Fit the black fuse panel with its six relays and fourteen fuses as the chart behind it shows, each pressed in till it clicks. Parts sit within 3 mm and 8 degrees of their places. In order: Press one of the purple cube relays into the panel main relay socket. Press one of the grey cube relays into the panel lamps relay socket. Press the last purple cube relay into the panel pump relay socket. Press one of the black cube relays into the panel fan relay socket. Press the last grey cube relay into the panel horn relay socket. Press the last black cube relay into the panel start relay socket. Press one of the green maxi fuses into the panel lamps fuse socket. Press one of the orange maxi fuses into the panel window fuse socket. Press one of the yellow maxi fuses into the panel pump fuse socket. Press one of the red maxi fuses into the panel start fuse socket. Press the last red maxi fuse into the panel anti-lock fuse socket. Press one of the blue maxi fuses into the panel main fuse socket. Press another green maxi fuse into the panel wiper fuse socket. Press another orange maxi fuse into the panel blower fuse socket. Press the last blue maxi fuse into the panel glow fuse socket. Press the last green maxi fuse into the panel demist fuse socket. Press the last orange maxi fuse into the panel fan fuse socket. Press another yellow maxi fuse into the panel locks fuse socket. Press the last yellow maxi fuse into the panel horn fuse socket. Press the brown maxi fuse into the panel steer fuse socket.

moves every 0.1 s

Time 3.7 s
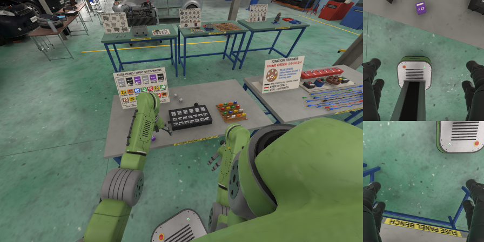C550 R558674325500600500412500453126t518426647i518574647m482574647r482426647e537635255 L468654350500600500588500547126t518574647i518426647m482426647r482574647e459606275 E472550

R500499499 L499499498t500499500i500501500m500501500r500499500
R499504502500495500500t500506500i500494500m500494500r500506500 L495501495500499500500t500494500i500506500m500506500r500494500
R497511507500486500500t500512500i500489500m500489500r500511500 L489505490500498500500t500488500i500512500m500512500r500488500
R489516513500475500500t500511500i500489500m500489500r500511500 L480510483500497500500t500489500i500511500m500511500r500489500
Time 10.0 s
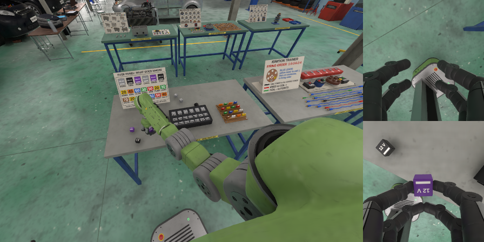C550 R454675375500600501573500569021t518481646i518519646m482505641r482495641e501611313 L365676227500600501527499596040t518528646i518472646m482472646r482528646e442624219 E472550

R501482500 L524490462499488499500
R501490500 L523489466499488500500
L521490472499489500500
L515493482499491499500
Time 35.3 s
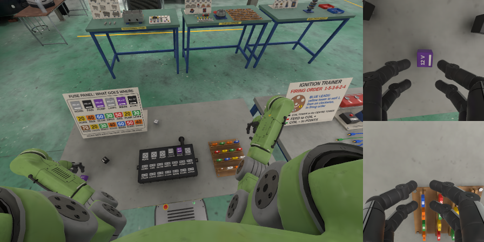C556 R605669341500600500513500401018t519483646i518517647m482517646r482483647e566625277 L364684286500600500495500400040t518528646i518472646m482472646r482528646e429639250 E493556

L500510497t500498500i500502500m500502500r500498500
L500513497t500492500i500508500m500508500r500492500
L499513498t500488500i500511500m500511500r500489500
L500510499t500488500i500511500m500511500r500489500
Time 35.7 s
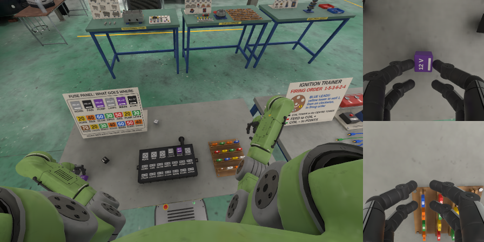C556 R605669341500600500513500401018t519483646i518517647m482517646r482483647e566625277 L363689286500600500496500400025t518520647i518479647m482480646r482520646e430640249 E493556

L501506499t500498499i500504499m500504499r500496499
L501504499t500490495i500518493m500514494r500486494
L500503499t500481490i500531484m500525486r500475486
L500502499t500476488i500535481m500528484r500472484
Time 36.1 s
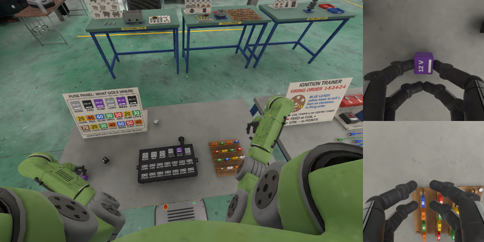C556 R604669341500600500513500401018t519483646i518517647m482517646r482483647e566625277 L363690286500600500496500400022t518519646i518481646m482495640r482505640e430640249 E493556

Lt500477489i500534482m500518490r500482490
Lt500475489i500536482m500520490r500480490
hold
L500500499
L500494499
L501485499
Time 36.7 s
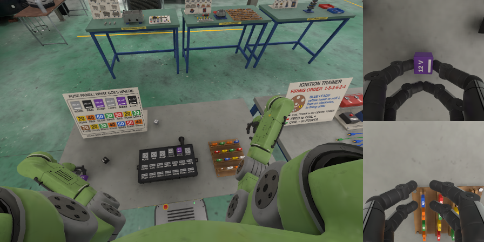C556 R605669341500600500513500401018t519483646i518517647m482517646r482483647e566625277 L363689285500600500496500400021t518518646i518481646m482495642r482505641e430640249 E493556

L502473500
L506465503
L516462510
L529465518500499499500
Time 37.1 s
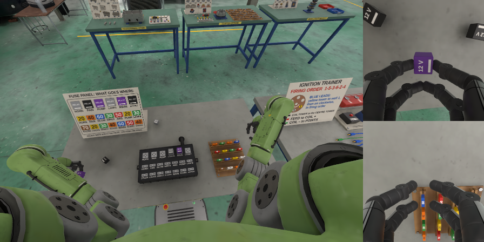C556 R605669341500600500513500401018t519483646i518517647m482517646r482483647e566625277 L367677288499600500496500400021t518518646i518481646m482495642r482505641e430638250 E493556

L539476525500498499500
L544488528500498499500
L547496530500498499500
L547499530500497499500
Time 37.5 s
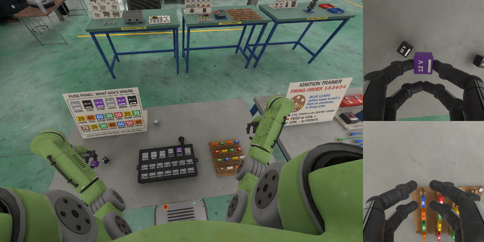C556 R604669341500600500513500401018t519483646i518517647m482517646r482483647e566625277 L384670299499600500499500400021t518518646i518481646m482495642r482505641e437636250 E493556

L546500529500497499500
L547500529501497499500
L548500529501498499500
L549500528501498499500
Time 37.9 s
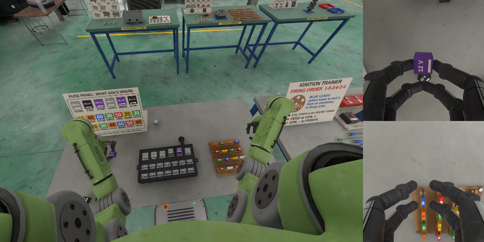C556 R605669341500600500513500401018t519483646i518517647m482517646r482483647e566625277 L406670313499600500503500400021t518518646i518481646m482495642r482505641e442636251 E493556

L550500525500497499500
L551499522500497499500
L553499517501498499500
R500499499 L554499512501498499500
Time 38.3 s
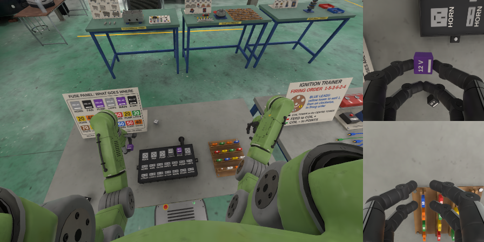C556 R604669341500600500513500401018t519483646i518517647m482517646r482483647e566625277 L425670321499600499506499400021t518518646i518481646m482495642r482505641e446635253 E493556

L555500506501497499500
L555500500501497499500
L556500493500498499500
L555499490500498499500
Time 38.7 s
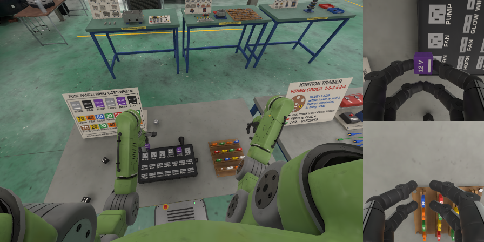C556 R605669341500600500513500401018t519483646i518517647m482517646r482483647e565625277 L452670322499600500510500401021t518518646i518481646m482495642r482505641e451635250 E493556

L552503488500498499500
L545507489500498499500
L531515492
L516519496
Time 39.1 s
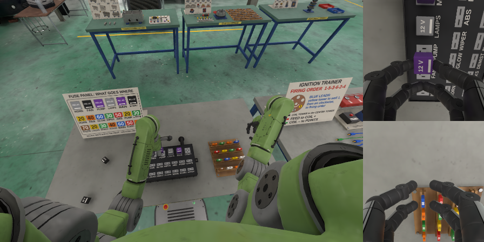C556 R604669341500600500513500401018t519483646i518517647m482517646r482483647e565625277 L468675319499600499513500401021t518518646i518481646m482495642r482505641e453638248 E493556

L505515498
L501508499
L499503499
hold
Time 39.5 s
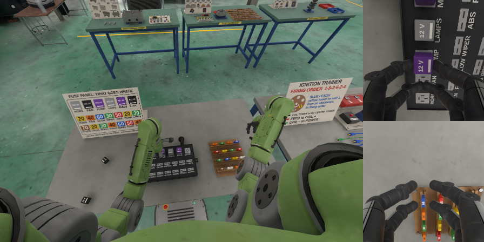C556 R605669341500600500513500401018t519483646i518517647m482517646r482483647e566625277 L469678318500600500512500401021t518518646i518481646m482495642r482505641e453641247 E493556

Le498483493
hold
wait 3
L498500499
hold
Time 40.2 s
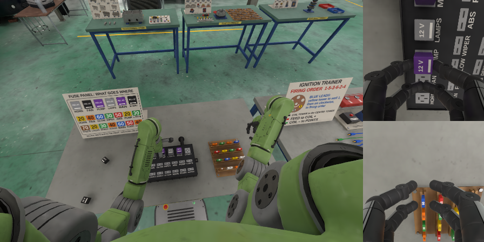C556 R604669341500600500513500401018t519483646i518517647m482517646r482483647e565625277 L469678318500600499513500401021t518518646i518481646m482495642r482505641e453641247 E493556

hold
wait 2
L499498498
L499499498
L499502498
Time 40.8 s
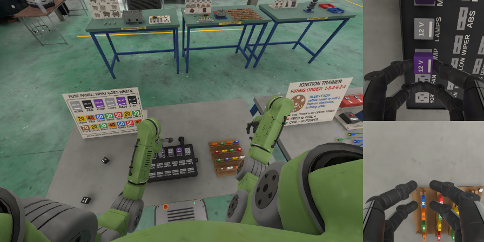C556 R604669341500600500513500401018t519483646i518517647m482517646r482483647e565625277 L468678318500600500513500401021t518518646i518481646m482495642r482505641e453641247 E493556

L499505499
L499506499
L500505499
L500506499
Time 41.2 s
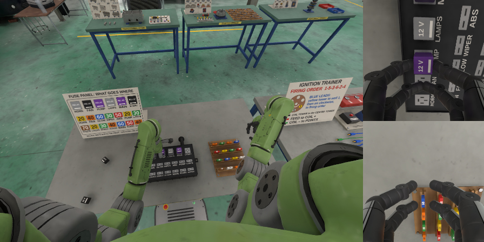C556 R604669341500600500513500401018t519483646i518517647m482517646r482483647e565625277 L468680318500600500513500401021t518518646i518481646m482495642r482505641e453642247 E493556

L499507499
L499508499500500500500
L499509499
L499511498
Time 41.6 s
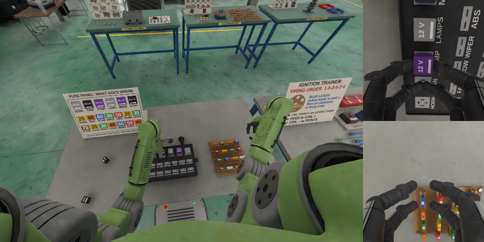C556 R604669341500600500513500401018t519483646i518517647m482517646r482483647e565625278 L469681319501600500513500401021t518518646i518481646m482495642r482505641e453642248 E493556

L498513498
L499511499
hold
hold
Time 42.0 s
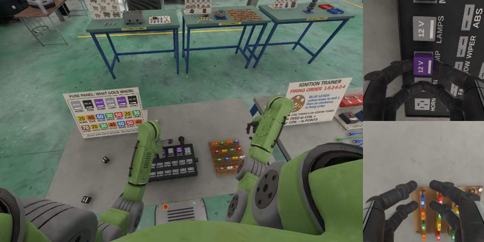C556 R605669341500600500513500401018t519483646i518517647m482517646r482483647e566625278 L469682319501600501513501401021t518518645i518481645m482495642r482505641e453643247 E493556

hold
L500507499t500481492i500528488m500515491r500485491
L500504499t500493498i500510497m500506498r500494498
L500502499t500501500i500500501m500499500r500501500
L500499499t500501500i500499500m500499500r500501500
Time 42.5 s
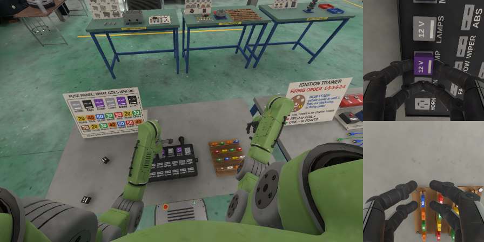C556 R605669341500600500513500401018t519483646i518517647m482517646r482483647e566625277 L469682319501600500513500401023t518519646i518480646m482494642r482506642e453643247 E493556

L500490499t500501500i500499500m500499500r500501500
L496481499t500501500i500498500m500498500r500502500
L481480499501503500500t500505500i500495500m500492501r500508501
L465484501500506500500t500508500i500493500m500484503r500516503
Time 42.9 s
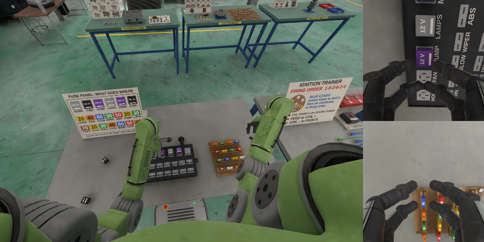C556 R604669341500600500513500401018t519483646i518517647m482517646r482483647e565624277 L467677318500600500512500401027t518521646i518478646m482492642r482508642e452640247 E493556

L454491503500510500500t500505500i500495500m500484503r500516503
L448496504500513500500m500488503r500512503
L446499504500515501500
L446500503500515501500m500496501r500504501
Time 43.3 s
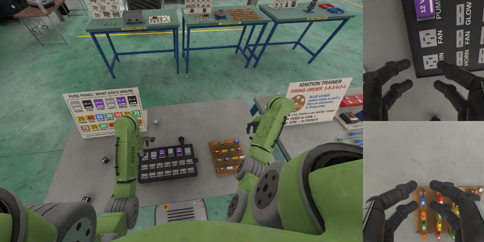C556 R605669341500600500513500401018t519483646i518517647m482517646r482483647e566625277 L445674320501600500493500400039t518528646i518472646m482474646r482526646e450638248 E493556

L447501501500515501500
L447501498500515501500
L447502496500515501500
L447502494500515501500
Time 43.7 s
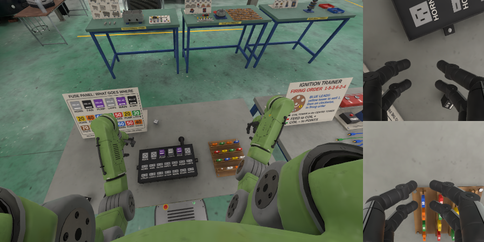C556 R605669341500600500513500401018t519483646i518517647m482517646r482483647e566625277 L423675320501600500471500404039t518528646i518472646m482472647r482528646e446636251 E493556

L447503492500515501500
L449504490501515501500
L450506490501515501500
L451509489500514501500
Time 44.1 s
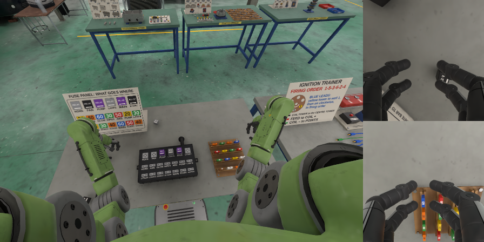C556 R605669341500600500513500401018t519483646i518517647m482517646r482483647e566625277 L401677316501600500451501413039t518528646i518472646m482472647r482528646e440635254 E493556

L459513491500512501500
L469515493500509501500
L480512495
L489508497
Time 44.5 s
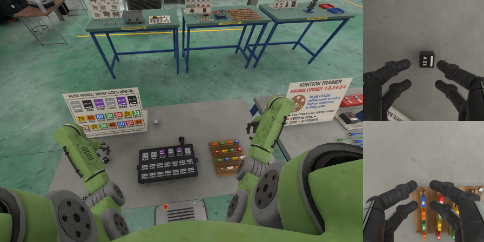C556 R605669341500600500513500401018t519483646i518517647m482517646r482483647e566625277 L387682313501600500440500420039t518528646i518472646m482472647r482528646e435635256 E493556

L496504498
hold
L500500499
hold
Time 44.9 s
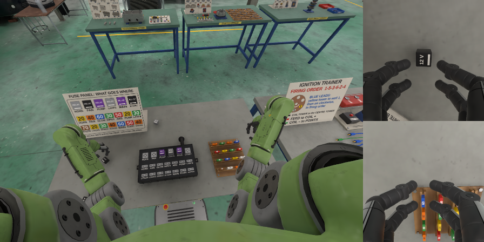C556 R605669341500600500513500401018t519483646i518517647m482517646r482483647e566625277 L386683313500600500440500420039t518528646i518472646m482472647r482528646e435635256 E493556

hold
L500505499
L500511498t500498500i500502500m500503500r500497500
L500514498t500493500i500508500m500508500r500492500
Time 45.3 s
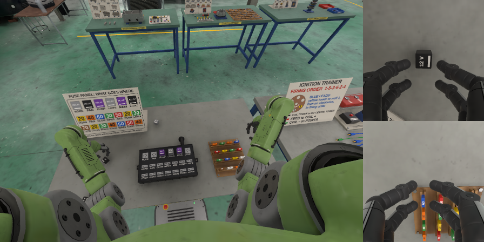C556 R605669341500600500513500401018t519483646i518517647m482517646r482483647e566625277 L386685313500600500440500420039t518527646i518472646m482472647r482528646e435636256 E493556

L500514499t500489500i500511500m500512500r500488500
L500511499t500489500i500511500m500512500r500488500
L500507499t500499500i500503499m500504499r500496499
L500504499t500491495i500517493m500514493r500486493
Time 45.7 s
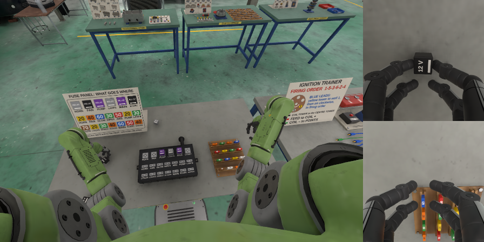C556 R605669341500600500513500401018t519483646i518517647m482517646r482483647e566625277 L386690313500600500440500420024t518519647i518479647m482485646r482515646e436637255 E493556

L500503499t500481490i500530485m500524486r500476486
Lt500476488i500534482m500527484r500473484
Li500533483m500519489r500481489
Lt500475489i500535482m500520489r500480489
hold
L500499499
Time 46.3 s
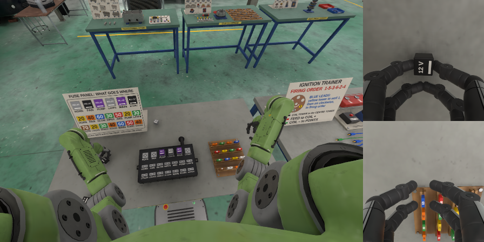C556 R605669341500600500513500401018t519483646i518517647m482517646r482483647e566625277 L386691313500600500440500420021t518518645i518481645m482495641r482505641e436637255 E493556

L500493499
L500485499
L502473500
L506465500
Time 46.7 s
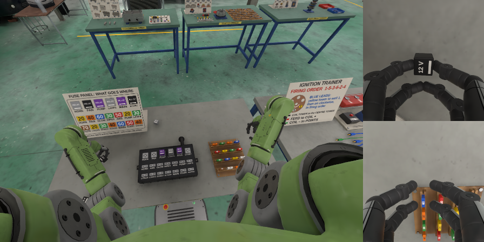C556 R605669341500600500513500401018t519483646i518517647m482517646r482483647e566625277 L387683313500600500440500420021t518518645i518481645m482495641r482505641e436636255 E493556

L517462503500497500500
L529465507500493500500
Re500501501 L539475510500488500500e512489498
L545487510499484499500
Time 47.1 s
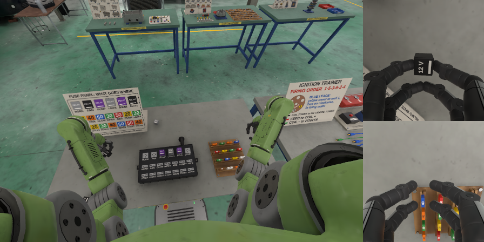C556 R605670341500600500513500401018t519483646i518517647m482517646r482483647e566626277 L399671317499600500451500413021t518518645i518481645m482495641r482505641e439633255 E493556

L548495510499483499500
L549499511500483499500
L549500511500483499500
L549500509500483499500
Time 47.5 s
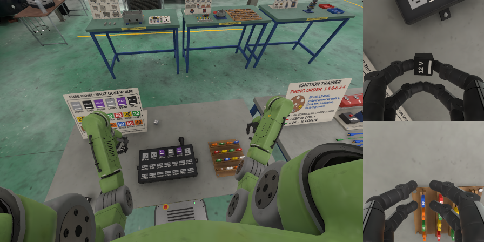C556 R605670341500600500513500401018t519483646i518517647m482517646r482483647e566626277 L420671321499600499475499403021t518518645i518481645m482495641r482505641e445634253 E493556

L550500507500482499500
L550500506501482499500
L550499503501483499500
L550500497500484499500
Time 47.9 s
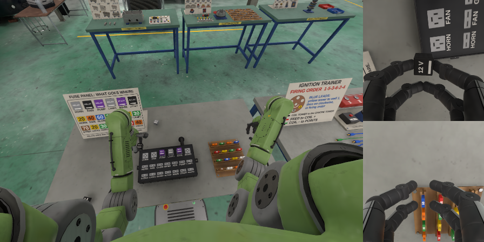C556 R605670341500600500513500401018t519483646i518517647m482517646r482483647e566626277 L439671324499600500497500400021t518518645i518481645m482495641r482505641e449636252 E493556

L547503487500486499500
L539507478500490499500
L525514481500495499500
L511519489
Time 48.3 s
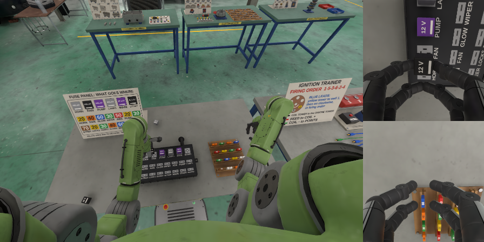C556 R604670341500600500513500401018t519483646i518517647m482517646r482483647e565626277 L456675317499600500512500401021t518518645i518481645m482495641r482505641e451639246 E493556

L503516496
L500509499
hold
hold
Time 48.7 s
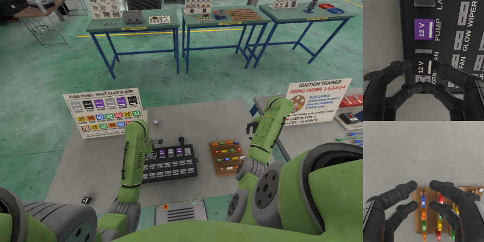C556 R605670341500600500513500401018t519483646i518517647m482517646r482483647e566626277 L456679317500600500512500401021t518518645i518481645m482495641r482505641e451642244 E493556

hold
hold
hold
L499501499500499500500
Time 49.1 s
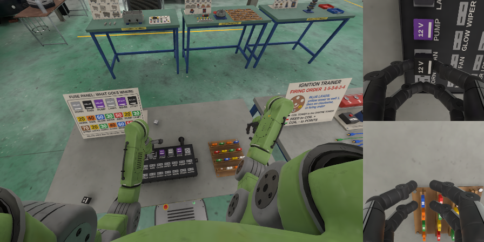C556 R604670341500600500513500401018t519483646i518517647m482517646r482483647e565626277 L456679317500600500512500401021t518518645i518481645m482495641r482505641e451642244 E493556

L499502499500498500500
L500503499
L500504499
L500504499
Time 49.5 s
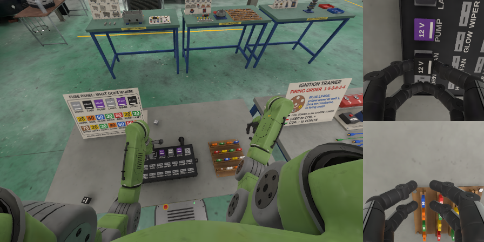C556 R604670341500600500513500401018t519483646i518517647m482517646r482483647e566626277 L456681316500600500514500401021t518518645i518481645m482495641r482505641e451642244 E493556

L499505499
L499505499
L499506498
L499507498
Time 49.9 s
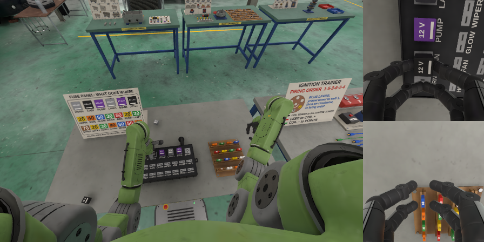C556 R604670341500600500513500401018t519483646i518517647m482517646r482483647e565626277 L456682317500600500514500401021t518518645i518481645m482495641r482505641e451643244 E493556

L499508498
L499510498
L499511498
L499512498
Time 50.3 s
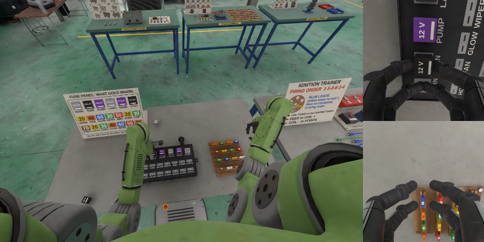C556 R604670341500600500513500401018t519483646i518517647m482517646r482483647e565626278 L456684317501600501514500401021t518518645i518481645m482495641r482505641e451643244 E493556

L499510498
hold
hold
hold
L500507498t500487495i500519493m500511495r500489495
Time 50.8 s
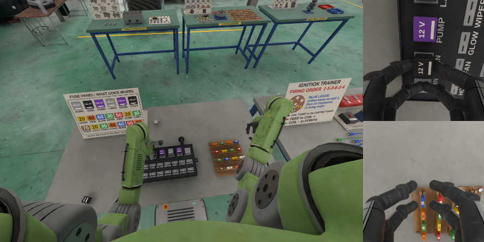C556 R604670341500600500513500401018t519483646i518517647m482517646r482483647e565626278 L456684318501600501514501401021t518518645i518481645m482495641r482505641e451644244 E493556

L500504498t500499500i500501500m500501500r500499500
L499502499t500501500i500499500m500499500r500501500
L499499499t500501500i500499500m500499499r500501499
L500489499t500502500i500499500m500499500r500501500
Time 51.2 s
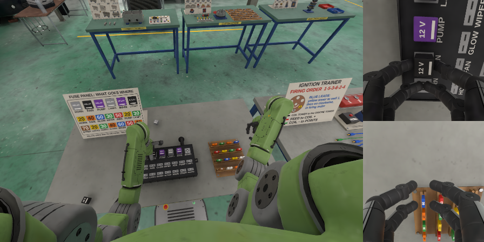C556 R604670341500600500513500401018t519483646i518517647m482517646r482483647e566626277 L456683317500600499514499401026t518521646i518478645m482493641r482507641e451643243 E493556

L500481501t500502500i500498500m500498500r500502500
L499479515500502503500t500508501i500493501m500487503r500513503
L498482532499505507500t501508501i500494501m500484504r500516504
L498489545499509512500t501504501i500496501m500485504r500515504
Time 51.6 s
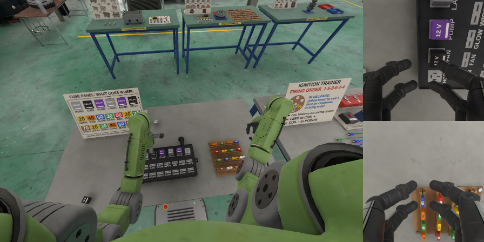C556 R605670341500600500513500401018t519483646i518517647m482517646r482483647e566626278 L456675327493600499509500400040t518529647i518473646m482480645r482520645e452640253 E493556

L499496551500512515500m500490502r500510502
L500499552501513516500t500499500
L500499552502513516500
L500499550503514516500
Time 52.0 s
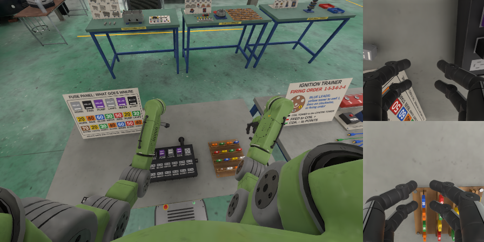C556 R604670341500600500513500401018t519483646i518517647m482517646r482483647e565626276 L455675348470595502490499400040t518528647i518472646m482473646r482527646e457635271 E493556

L500500550504514517500m500499501
L500504550505514517500r500501501
L500507548505513515500m500499500
L500511541505511512500
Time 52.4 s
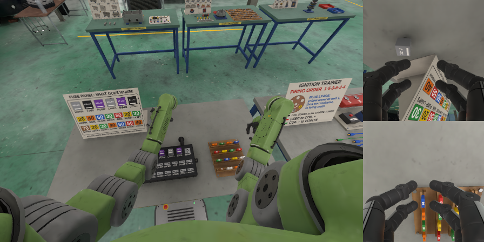C556 R604670341500600500513500401018t519483646i518517647m482517646r482483647e565626276 L454677370450586513472498404039t518528647i518472647m482472647r482528647e464628286 E493556

L500514532505509508500
L500513519504505504500
L499509509502502501500
L499505503
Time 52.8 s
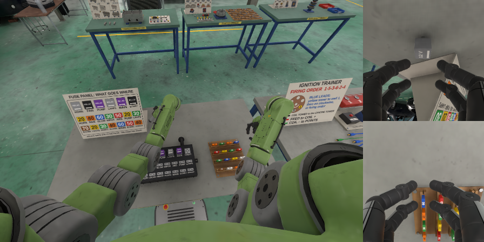C556 R604670340500600500513500401018t519483646i518517647m482517646r482483647e565626276 L454681377446582518467499406039t518528647i518472647m482472646r482528647e467624291 E493556

Le499492501
Le499494499
Le499494499
hold
hold
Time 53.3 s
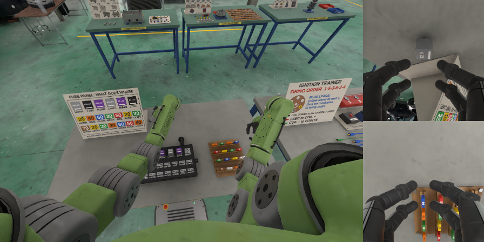C556 R604670341500600500513500401018t519483646i518517647m482517646r482483647e565626276 L454682378446582519466500406039t518528647i518472647m482472646r482528647e467623292 E493556

L497505498
L495510498t500497500i500503500m500502500r500496500
L496513498t500491500i500508500m500508500r500491500
L498512499501500500500t500488500i500512500m500512500r500487500
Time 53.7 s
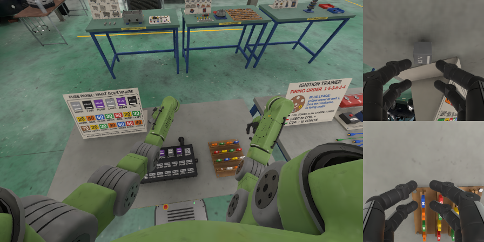C556 R604670341500600500513500401018t519483646i518517647m482517646r482483647e565626276 L453686378446582519466499406033t518524647i518475647m482474646r482524647e466624292 E493556

L500510499t500489500i500512500m500512500r500489500
L500506499t500500499i500500499m500505500
L499504498t500501499i500499499m500505500
L499503498t500488495i500517494m500512495r500487494
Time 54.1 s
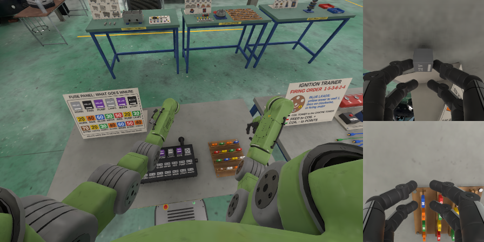C556 R604670341500600500513500401018t519483646i518517647m482517646r482483647e565626276 L453689378446582519467500406026t518520647i518478647m482484647r482514647e466623293 E493556

Lt500478492i500530488m500524488r500475487
L499500499t500471487i500539480m500530481r500468480
Lm500524485r500475484
Li500539480
L499499499m500523486r500477485
